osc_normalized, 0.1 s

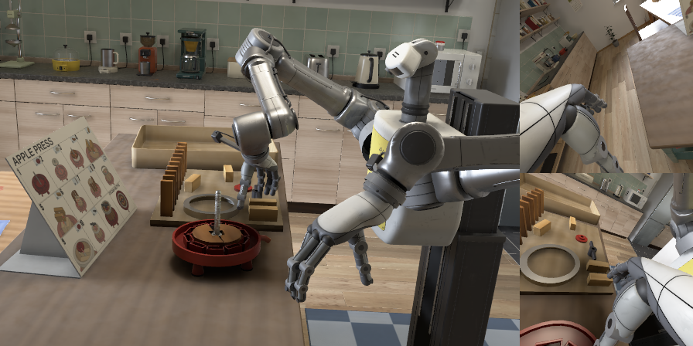R 440 -8 125, 14 -8 -99, -51 -86 0, 104, tips 8 -16 130, 25 119 131, 6 119 132, -11 119 128. L 342 576 211, 0 0 -100, -94 -34 0, 104, tips 9 10 133, 25 -112 135, 6 -113 135, -11 -113 131. Camera 507 1340 625, -6 -95 -31, -100 4 6

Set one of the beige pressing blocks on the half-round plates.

[-0.030, -0.058, 0.002, 0.009, 0.011, -0.106, -0.99, 0.000, 0.000, 0.000, 0.000, 0.000, 0.000, 0.000, 0.000, 0.000, 0.000, 0.000, 0.000, 0.001, -0.002, 0.001, 0.000, 0.000, 0.000, -1.00, 0.000, 0.000, 0.000, 0.000, 0.000, 0.000, 0.000, 0.000, 0.000, 0.000, 0.000, 0.000]
